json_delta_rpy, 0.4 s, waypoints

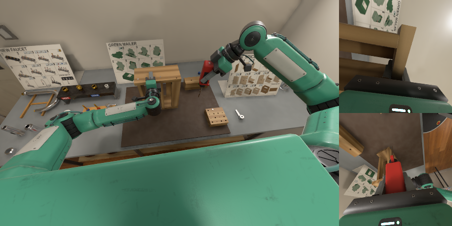R 517 -233 342, 16 50 -85, -95 30 0, 42. L 638 14 276, 100 -2 0, 0 0 100, 18. Base. Head -9 58. Camera 125 -12 702, 52 -8 -85, -15 -99 0

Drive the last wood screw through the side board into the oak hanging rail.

{"right": {"position": {"x": -29.0, "y": -85.9, "z": -108.6}, "rotation": {"roll": 0.5, "pitch": 0.0, "yaw": 10.4}, "grip": 0.29}, "left": {"position": {"x": -0.4, "y": -0.7, "z": 1.9}, "rotation": {"roll": -0.2, "pitch": -0.5, "yaw": 0.1}, "grip": 0.00}, "base": {"forward": 0.0, "left": -0.1, "turn_left": 0.0}}
